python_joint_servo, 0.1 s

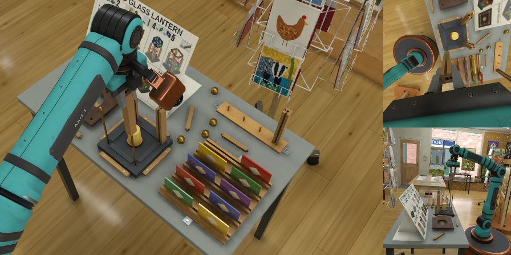R joints -13 -12 88 0 103 104, 502 98 347, 0 0 -100, 100 -2 0, 21. Camera 78 -397 1172, 46 32 -83, 62 -78 4
arm.servo_j([-0.220, -0.202, 1.543, -0.002, 1.795, 1.807])
arm.gripper.move(0.021)

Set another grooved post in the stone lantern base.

arm.servo_j([-0.221, -0.215, 1.608, -0.001, 1.743, 1.807])
arm.gripper.move(0.000)
